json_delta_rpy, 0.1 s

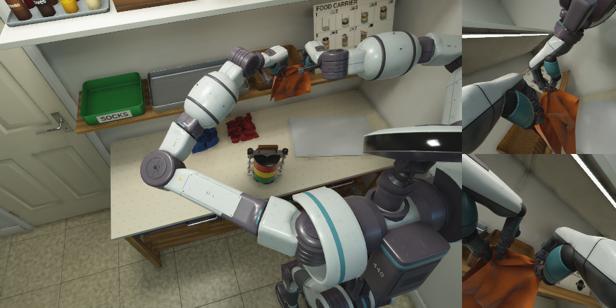R 685 -72 1348, 42 -11 -90, 88 -22 43, 0, tips 22 52 150, 31 71 154, 6 68 152. L 682 37 1345, 23 -40 -89, -43 77 -46, 0, tips 19 -47 154, 26 -66 155, 6 -64 154. Base. Camera -128 462 2036, 56 -14 -81, -27 -96 -2

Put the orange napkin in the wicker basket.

{"base": {"forward": 2.4, "left": -4.8, "turn_left": 0.0}}
